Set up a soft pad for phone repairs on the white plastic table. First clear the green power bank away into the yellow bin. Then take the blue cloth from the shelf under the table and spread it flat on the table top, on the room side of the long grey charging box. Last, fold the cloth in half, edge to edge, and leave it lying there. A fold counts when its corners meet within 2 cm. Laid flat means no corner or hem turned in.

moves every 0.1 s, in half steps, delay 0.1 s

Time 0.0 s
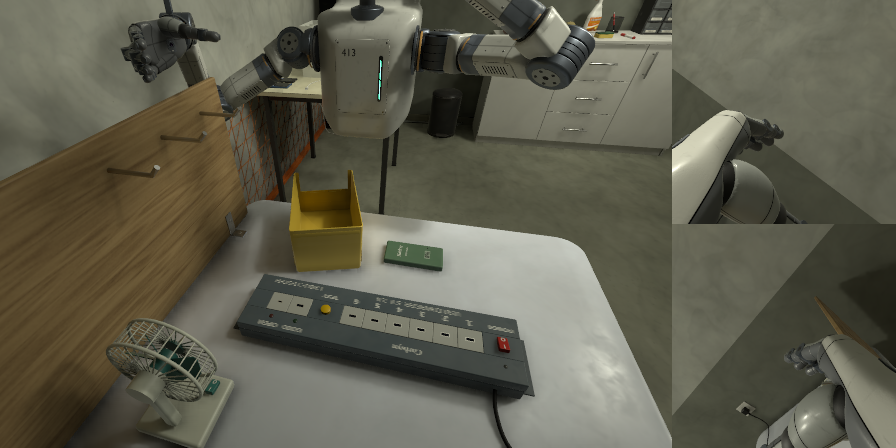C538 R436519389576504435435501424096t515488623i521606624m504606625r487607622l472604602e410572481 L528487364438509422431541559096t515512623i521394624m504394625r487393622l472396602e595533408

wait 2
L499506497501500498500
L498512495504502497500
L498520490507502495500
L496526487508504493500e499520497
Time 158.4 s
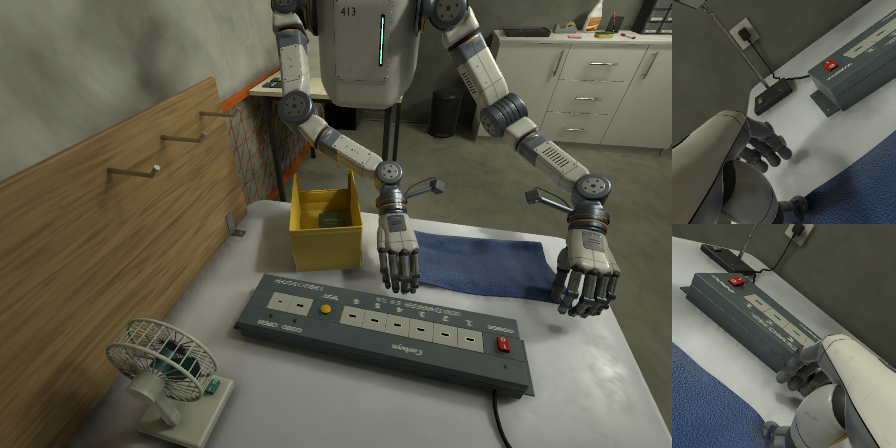C538 R527628363504594467497467406041t514520624i521575625m504576625r487576621l472578609e474566439 L600626348480592467528538588040t516480624i521425625m504424625r488424622l473422609e595572442

R511504505t501496501 L510502507t499504501
R510504507 L510502507
R510504507t501495501 L510504507t498505500
R511504505 L508504506
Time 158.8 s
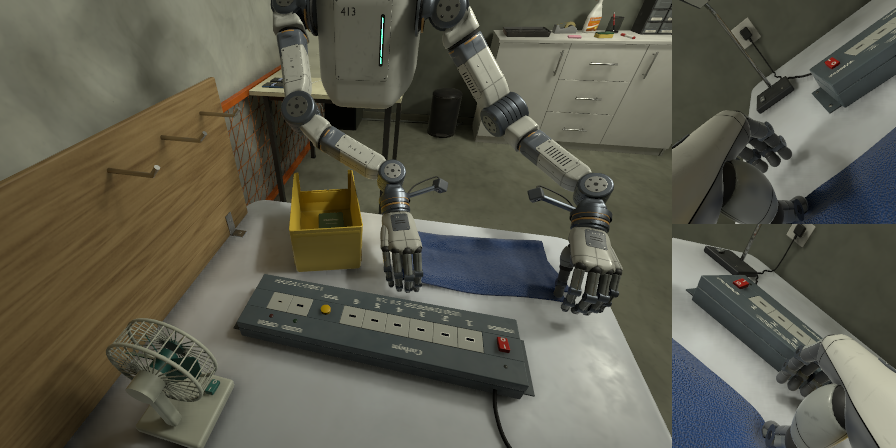C538 R529628363504594467497467406040t514520624i521575625m504576625r487576621l472578609e475566440 L602625349480592467528538588040t516480625i521425625m504424625r488424622l473422609e596571443

R511504505t502494500 L508504506
R508504506 L510504507t498505500
R508506506 L509504505
Rt501495501 L505504503
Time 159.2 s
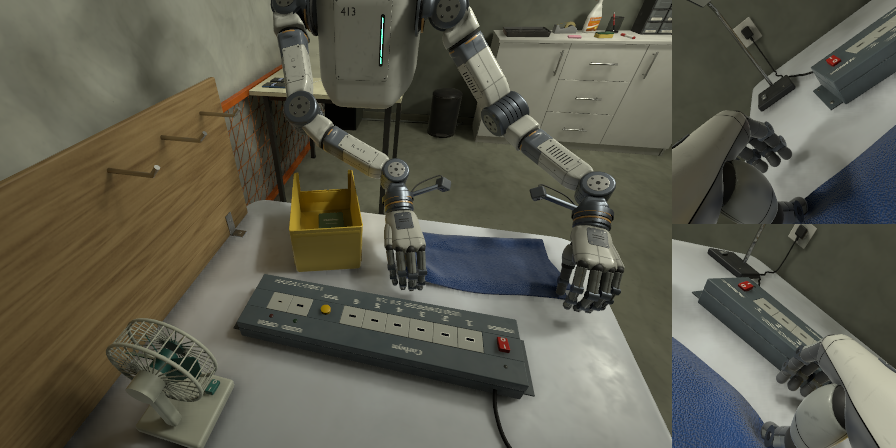C538 R531627364504594467498467406042t515519624i521575625m504576625r487576621l472578609e477566440 L604625350480592467528538588041t515481624i521425625m504424625r488424622l473422609e597571444

Lt498505501
hold
L502504501
L500504500
R495506497 L495504497t499505500
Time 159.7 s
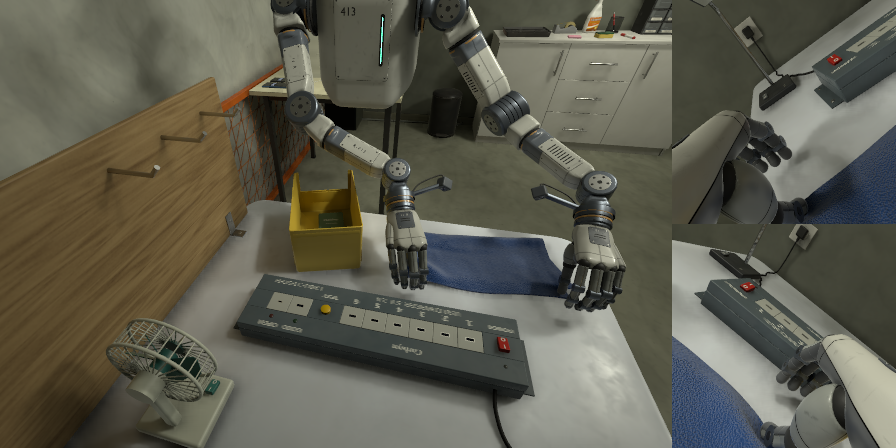C538 R532627365505594467498467406042t515519624i521575625m504576625r487576621l472578609e477566440 L605625351480592467528538588042t515481625i521425625m504424625r488424622l473422609e597571444

R489506495 L490504493
R484506492 L485506490
R480506490t498497500 L483506489
R479506492 L482506491
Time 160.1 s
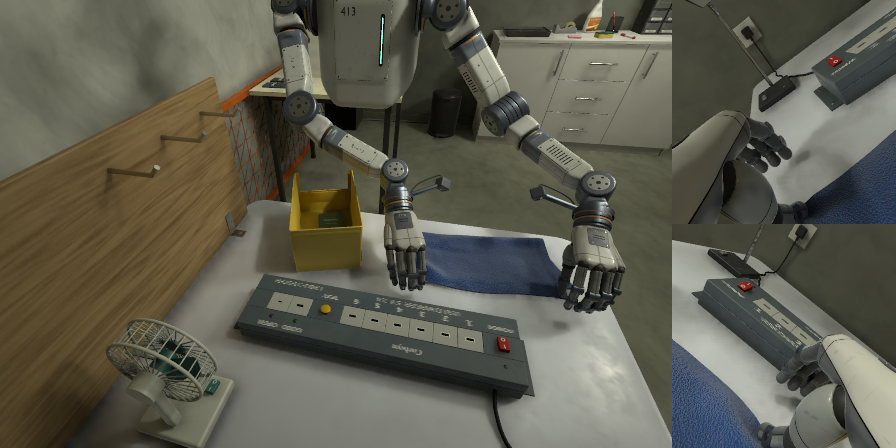C538 R530627364505594467498467406044t518517625i521575625m504576625r487576621l472578609e476566440 L603625349480592467528537588045t513484625i521425625m504424625r488424622l473422609e596571443

R481506493t496498500 L482506491t501501500
R486496493 L487496491t502501500
R488486494t497499500r500498500l500497500 L490486493t502500500r500502500l500503500
R494480499502500501500t499506499i500498500m500499500r500495500l500494500 L494478499502492501500t502494500i500503500m500501500r500505500l500506500
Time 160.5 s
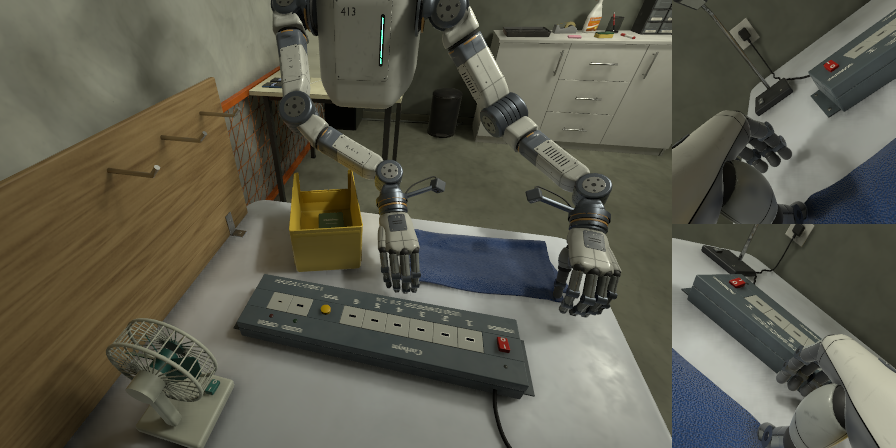C538 R527627362505594467497467406044t516516625i521575625m504576625r487576621l472578609e474566439 L600625348480593467528537589045t514484624i521425625m504424625r488424622l473422609e595571442

R499480506503500499500t500501499i500501500m501500500r500498500l500498500 L496478504504484500500t500496500i500501500r500501500l500501500
R499486506504502500500t500506499i500498500m500498500r500496500l500497500 L497486505509474500500t500494499i500503499r500504500l500503500
R500496504507504499500t500500501i500501500m500499500r500500501l500501500 L497496501511468501500t500499500i500499500m500501500r500498500l500497500
R502498505507504499500t500505500i500498500r500498500l500498500 L497498501508466502500i500499500l500498500
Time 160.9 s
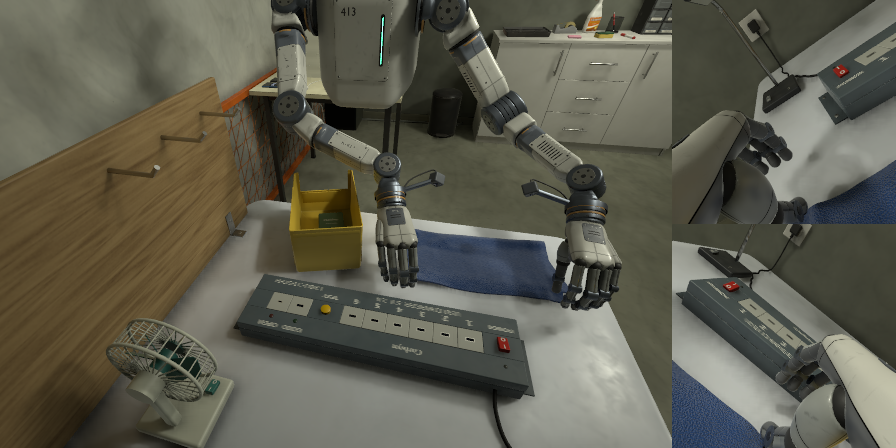C538 R526624363504595469497469405041t515519624i521575625m504575625r487572621l472574609e471565439 L599621348484594469518533593039t515480624i521427625m504425625r488427622l473425609e598572448

R501500507507502499500t500499500i500501500r500503500l500503500e498492495 L496498503508464502500m500499500l500498500
R499500506507502499500i500499500m500499500 L496500504511464501500i500501500m500501500
R498502508509502500500t500499500r500502500l500502500 L496500503511464501500t500499500i500500501m500499500r500501500l500501500
R500502509509502500500 L499502502509464500500t500494499i500502500m500501500r500501500
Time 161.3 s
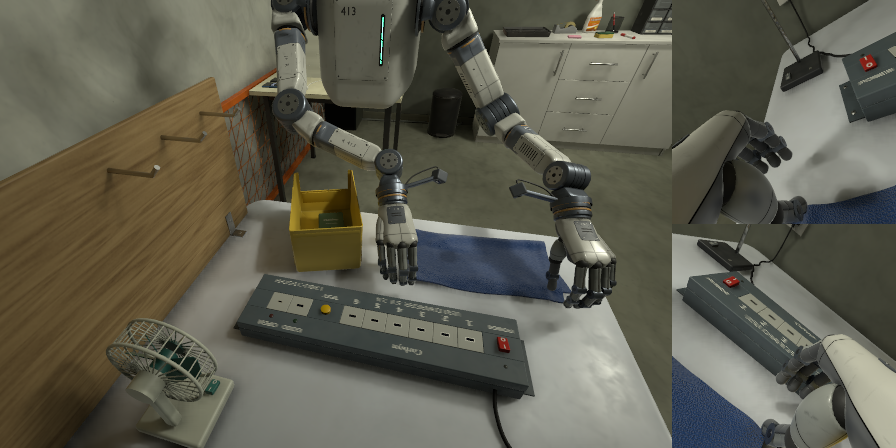C538 R526623365504597475494476403039t515520624i521574625m504574625r487574622l472576609e471564438 L599621349492596474490526596039t515480624i521426625m504426625r488426622l473424609e592576451

R501502507507504499500i500501500 L498502504511464501500t500499500i500501500m500499500l500501500
R501502507507504499500t500505500i500498500m500499500 L498502504511464501500m500502500
R500502509507502499500t500500501i500501500m500501500r500499500l500499500 L498502504512464499500t500502500m500499500r500501500l500501500
R501500507507502499500t500504500i500498500m500499500 L498502504512464499500t500496499i500503499m500501500
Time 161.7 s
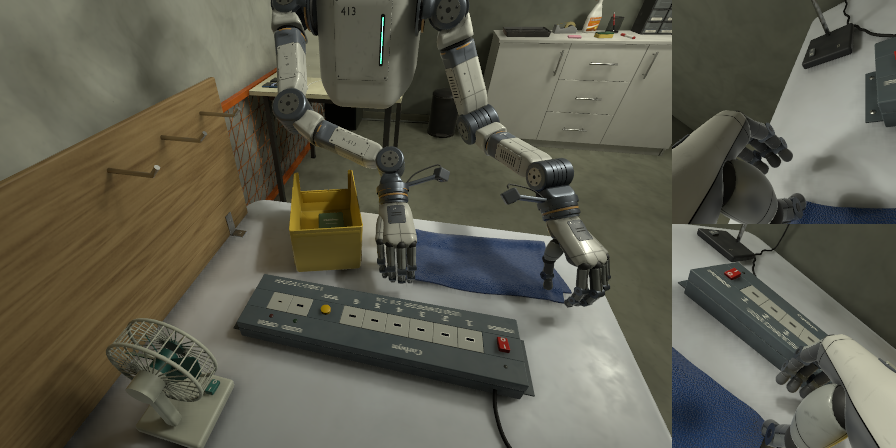C538 R526624367504598481492481402035t515523624i521573625m504573625r487573622l472576609e471564438 L599621350497598479464518591036t515478624i521427625m504426625r488427622l473425609e580581448

R499502506509502500500t500499500i500501500m499500500r500499500l500499500 L498502504512464499500t500501500i500501500m500499500r500501500l500501500
R501502507509502500500i500498500m500498500r500499500 L498502504512466499500t500496500i500502500m500501500
R500502509507504499500t500499500i500501500m500501500r500499500l501499500 L498502504512466499500t500501501i500500501m500503501r500501500l500501500
R500500509507504499500t500505499i500498500m500499500 L498502504511466501500t500497500i500502500m500501500e472496472
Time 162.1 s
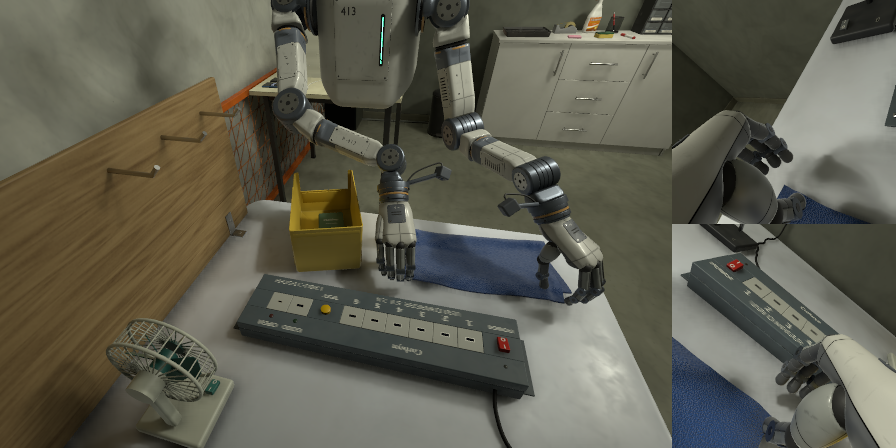C538 R526624369504599486490487401035t515523624i521573625m504573625r487572622l472575609e472563437 L598622351501599486443512582034t515477624i521429625m504426625r488428622l473426609e573582444

R501500507507502499500t500501500i500498500m500498500r500499500l500499500 L498502504511466501500t500501500i500501500m500503500r500501500l500501500e485492472
R501500507507502499500t500504499i500498500m500498500l500499500 L496502503512464499500e495490470
R501502507509502500500t500498500i500498500m500498500r500499500l500498500 L499500502512464499500t500501500m500499500r500501500l500501500e498486468
R501502507509502500500t500503500i500499500l500499500 L501500503511464501500m500501500l500501500
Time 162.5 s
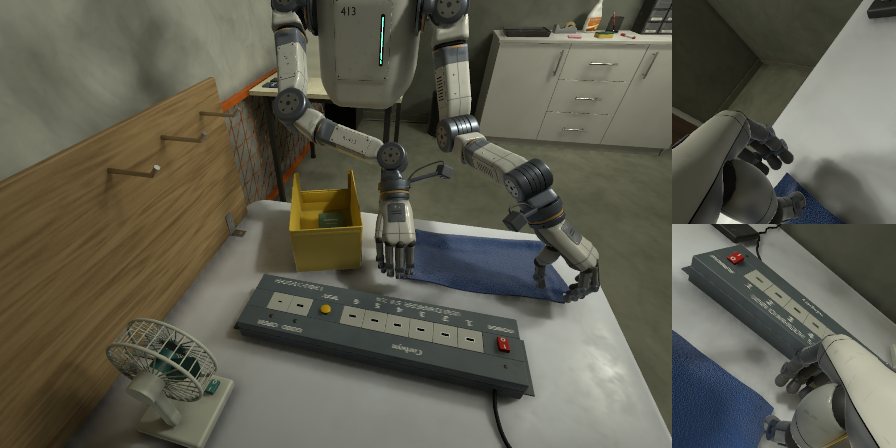C538 R526624371505600492487493401030t515526624i521571625m504571625r487571622l472573609e472563437 L598622352503600496422505562032t515476624i521430625m504429625r488429622l473427609e569580436

R501502507507502499500t500498500i500501500m501500500r500499500l500499500 L498502504511464501500m499500500r500501500l500501500
R498502508507504499500t500503500i500499500m500499500 L496504503511466501500t500495499i500503499m500502499l500501500
R499502506507504499500t500498500 L498502504509468500500t500501500i500501500m500499500
R503500504 L499500502507480499500t500496500i500502500m500501500
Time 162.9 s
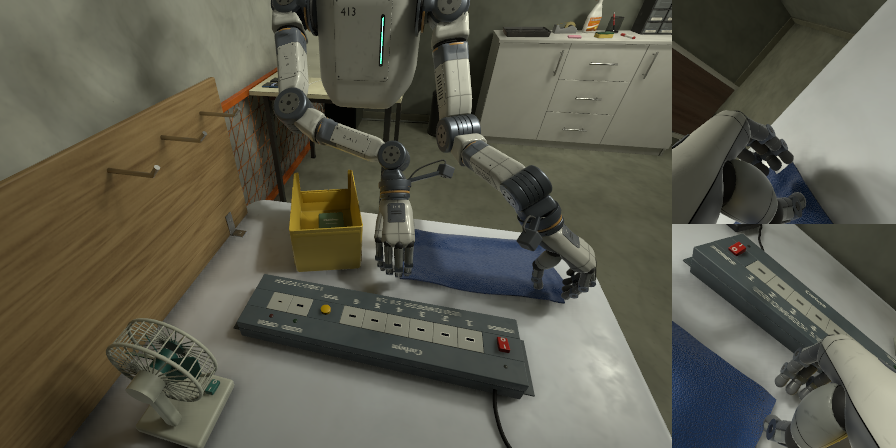C538 R526625373505600497485498401030t515526624i521570625m504570625r488570622l472572609e472563437 L598622353503600504409501542030t515475624i521431625m504429625r488430622l473428609e566577430

R501500503 Lt500494499i500503500m500502500
Lt500501500i500499500m500502500
hold
R500502500500502500500t500497500i500503500m500503500r500503500l500503500 L502502501498500499500t500508501i500494501m500497501r500497500l500497500
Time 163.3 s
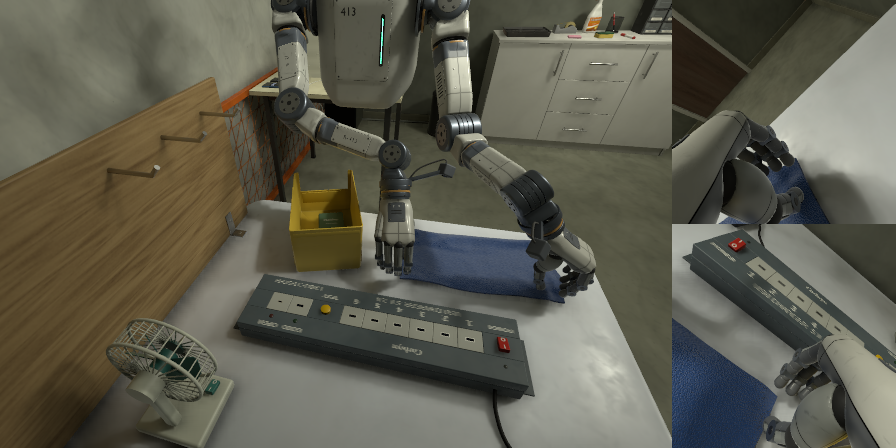C538 R527625373505600499484500401030t515524624i521569625m504569625r488570622l472572609e473563437 L598622353503600507406500534026t515472624i521433625m504431625r488430622l473428609e564575427

R503510508498514499500 L503512504495496497500i500496500
R507518517495526497500l500502500 L502520505494494495500m500497500r500498500e508506511
R506520514496522498500 L500520504e512504508
R502516505 L502516501498498499500e512500504
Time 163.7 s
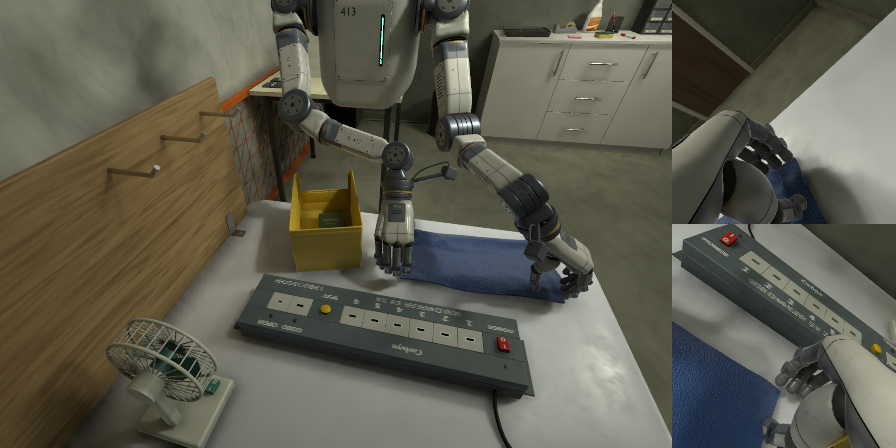C538 R527627375506600496475498403035t515522624i521572625m504572625r487573622l472575609e475565439 L598625353504600504405503532035t515478624i521428625m504428626r488427622l473425609e565575428

R500514500 L501514498
R500514500 L500514500
hold
hold
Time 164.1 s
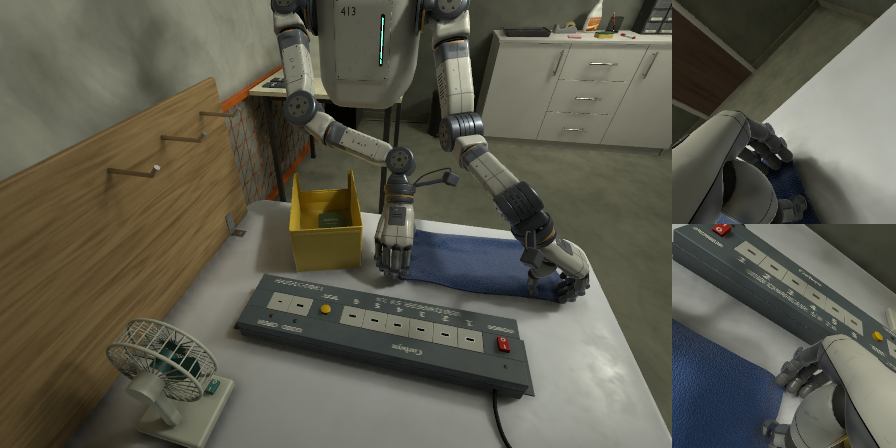C538 R527630376506600495471497404036t515521624i521572625m504572625r487573622l472575609e477566440 L598628354505600503405504531036t515479624i521428625m504428625r488427622l473425609e566575428

hold
Rt500500501
R500504500 L500506500
Rt500499501i500501501
L501508503
hold
Lt501500500
R500506500499500502500t500501500i500498499r500495500l500495500 L499508502t501499500r500504500l500504500
R499504502t500506499i500495499m500499500r500493500l500493500 Lt501491499i500503500m500502500r500505500l500506500
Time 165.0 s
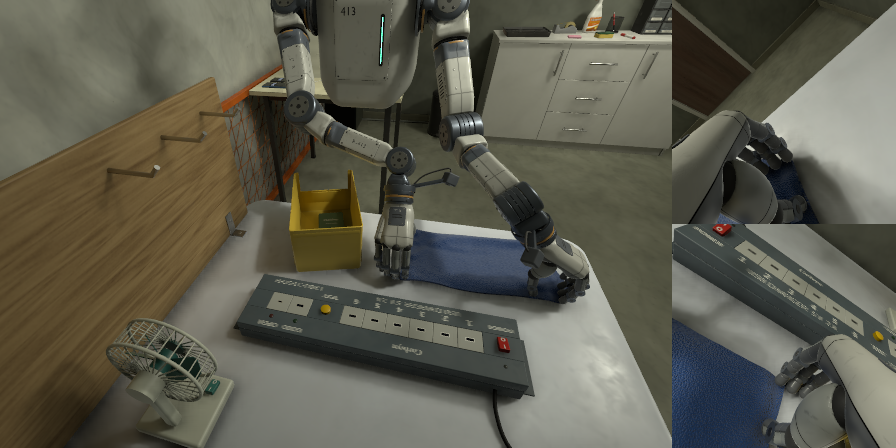C538 R528630376506600495471497404035t515522625i521572626m504572625r487573622l472575609e477566440 L598628353505600503405503531036t515479624i521428625m504428625r488427622l473425609e567575428

R500504504t501511498i500493499m500497500 L496508503t502484497i500507499m500504499
R500506504t501517496i500491498m500496499 L494508504t502479495i500510498m500505499
R500504504t501518495i500491498m500495499r500498500l500498500 L494508504t502483495i500509498m500505499r500503500l500502500
R499504506t501514496i500492498m500495499r500497500l500497500 L496506504t501489497i500507499m500505500r500504500l500503500
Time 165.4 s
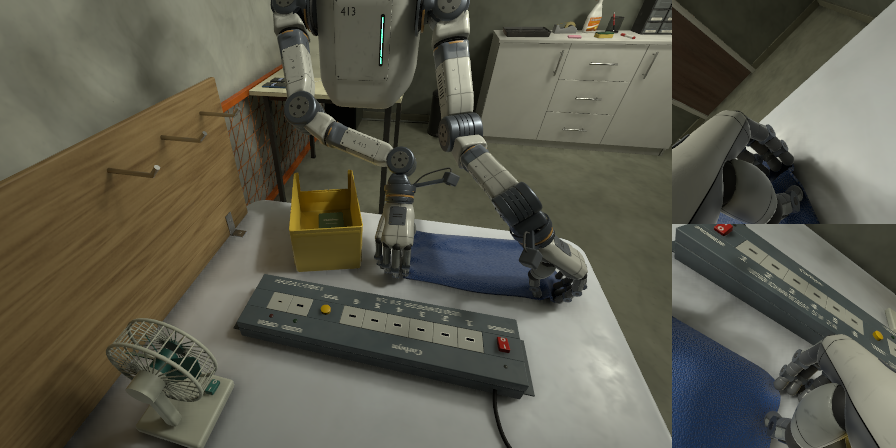C538 R528630376506600495471497404021t516532623i521565624m504570625r487566622l472568609e477566440 L597628354505600503405503531019t515466622i521434624m504431624r488432622l473431609e566576428

R502502505m500495499r500496500l500497500 L494506504t501494498i500505499m500504499r500505500l500504500
R502502505t500505499i500496499m500496499r500496500l500497500 L494506504t500495499m500503499l500504500
R503502504i500495499m500497499r500497500l500497500 L494508504t500495499i500505499m500503500r500504500l500504500
R502504505t500505498m500497500r500498500l500497500 L494508504t500495499m500503500
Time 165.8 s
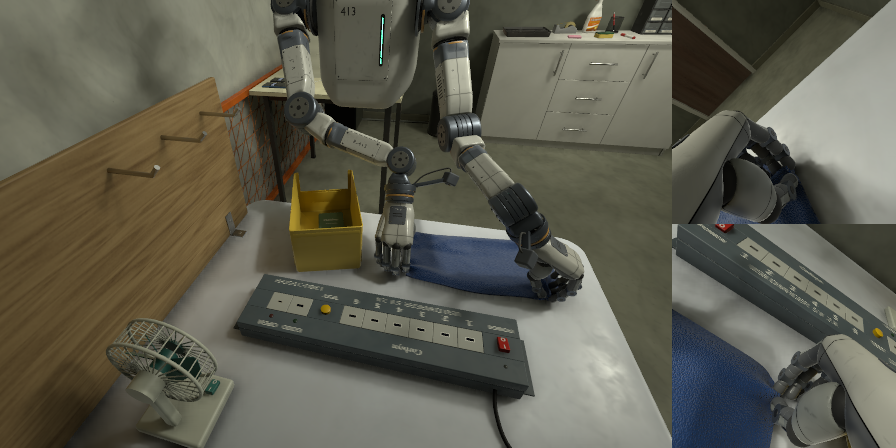C538 R528631378505600495471497404003t517543620i521560623m504563623r488562622l472564609e477567441 L597629354505600503405504531004t517457620i521439623m504437623r488437622l473435609e566576429

R502504505t500506498i499493499r500498500l500497500 L494508504t500495498
R502504505m500498500r500498500 L491510504t500494498i499506499m500503500r500502500l500502500
R502504505i499493498m500498500r500498500l500498500 L491510504r500502500
R502506505t501508498i500492498m500498500r500498500l500498500 L491510504t500493498i500507498r500502500
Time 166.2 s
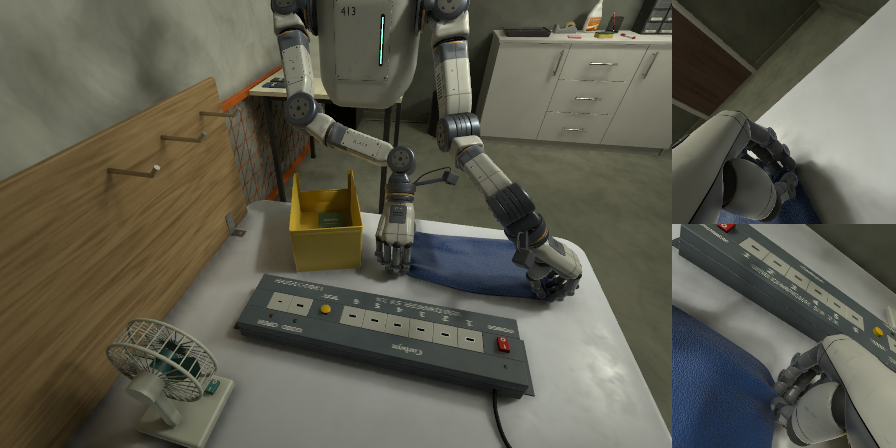C538 R528631379505600495471496404002t516543621i520559624m504560623r488559622l472561609e477567441 L596629354506600503405504531002t516457620i521440624m504439624r488439622l473438609e565576429

R500506504t501508497m500498500r500498500 L493510505i500508498m500503500r500502500l500502500
R500506504t501508497i500491498m500498500r500498500l501498500 Lt501492497m500503499r500502500
Rt501509497r500498500 L496512504m500504499r500502500l500502500
Ri499490497m500498500l500498500 Lt501491497i500509498r500502500
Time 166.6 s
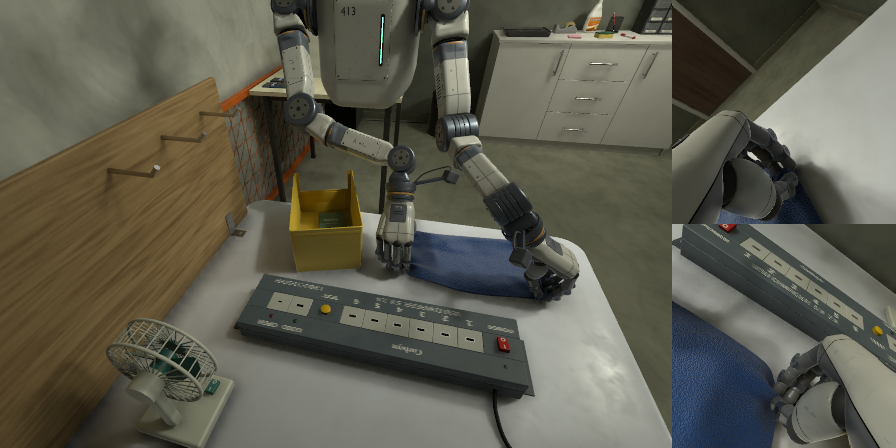C538 R529631379505600494471496404000t516543621i521559625m504558623r488557622l473558609e477567441 L595628354506600503405505531001t516457621i521440625m504440624r487442622l473440609e565576429

Rt501510496r500498500
Rt501510496i499489497m500498500r500498500l500498500 Li500509497l500501500
Lt500490496m501504499r500502500l500502500
Rt501511496 Li499509497
Ri500488496m500499499r500499500l500499500
Rt501512495m500499500l500499500
Rt501512495r500499500 L496510503i500510497
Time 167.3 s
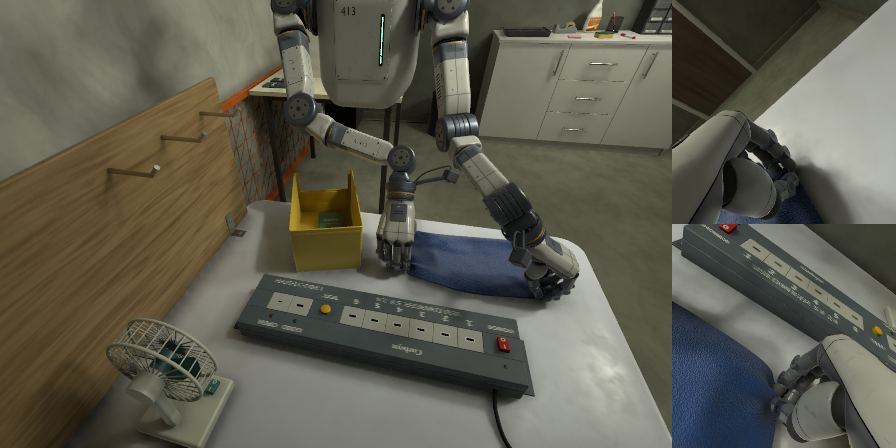C538 R529630379505600494471496404000t516544622i521559625m504555623r488554622l472555609e477567441 L595628354506600502405505531001t516456621i520440625m504441624r488444622l473443609e565576430

R499500502m500499500r500499500l500499500 L498502504
R499490502 L498494504t501489496r500501500e507502504
R500480500 L498484504m500504499e509502505
R500472500498498499500t501512495i499488496 L500474504
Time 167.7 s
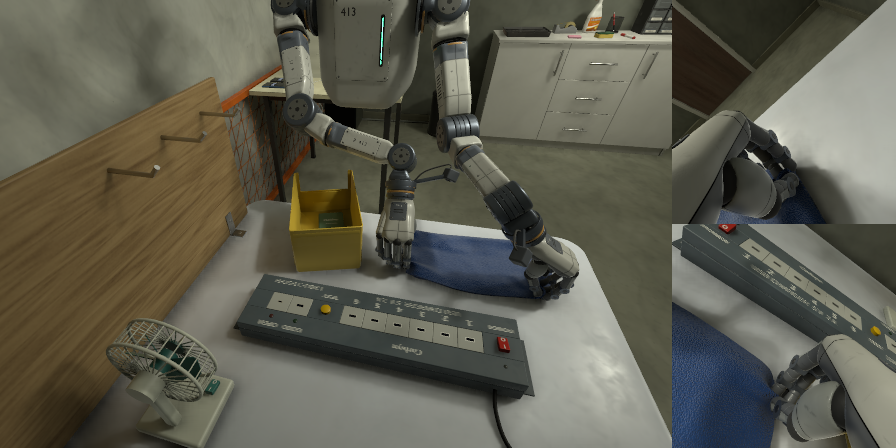C538 R529628380505600495471497404000t516544622i521558626m504554623r488553622l472555609e476567441 L594627355505600503405504531000t517457622i521441625m504441625r487445622l473443609e566577430

R501466503496494498500 L502466505r500501500l500501500
R501462503496494496500r500499500 L503464508t500488495i499511496m500505498
R504460502496494496500i499487496m500499500e476486486 L504462509
R505464503496492498500t502512495l500499500e477478479 L503464508
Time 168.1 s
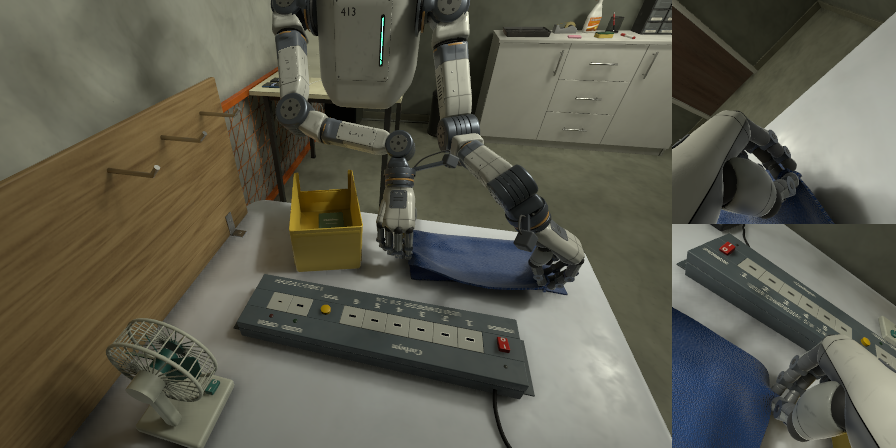C538 R529620380508599492475494403000t515544622i521558626m504554623r488552622l472555609e471566439 L595619357505600503405504531000t517456622i521441625m504442625r487446622l473444609e566577431

R501480503e487484487 L502478505
Rt502513495 Lr500501500
R500500500m500499500r500499500 L500500500
hold
Ri499486495l500499500
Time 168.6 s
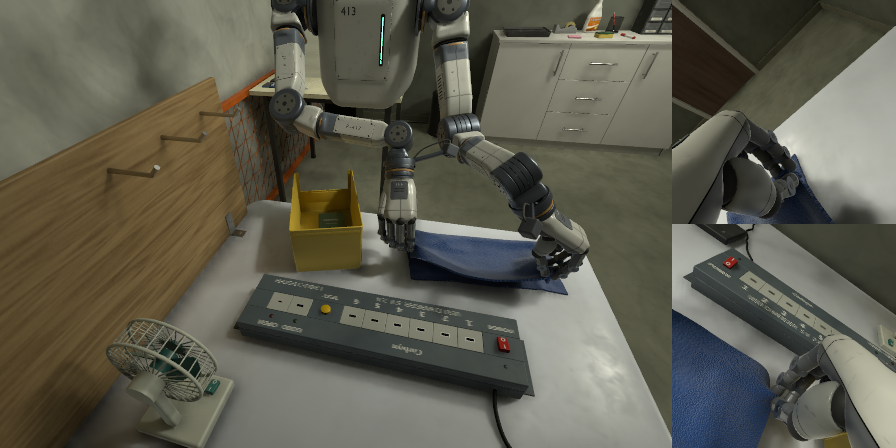C538 R530618380508599492477494403000t515544622i521558626m504553623r488551622l472554609e469564438 L595616357505600504405503531000t516456622i520441625m504442625r487446622l473444609e567577432

Rt502514495
hold
Rt502514494i500486495m500499500
Ri500485495m500498500r500499500l500499500
Rt502514494
hold
Ri498485494r500499500
Rm501498499l500499500
Rt502515494
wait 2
